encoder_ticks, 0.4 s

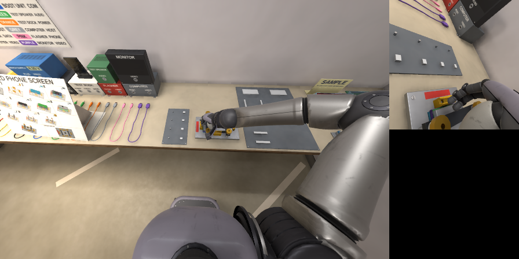R joints 121 38 40 120 54 30 -110, 466 -44 64, 0 0 -100, 83 55 0, 46, tips 11 7 104, 20 66 105, 6 66 105, -9 34 55. Torso joints 762. Base. Head 2 58. Camera 119 1 597, 53 2 -85, 4 -100 0
3419,2485,2509,3418,2661,2388,793,46,11,7,104,20,66,105,6,66,105,-9,34,55,762,0,0,2048,2076,2706

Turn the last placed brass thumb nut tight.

3388,2444,2544,3386,2668,2403,808,37,15,18,104,20,67,105,6,66,105,-9,34,55,763,0,0,2048,2076,2706
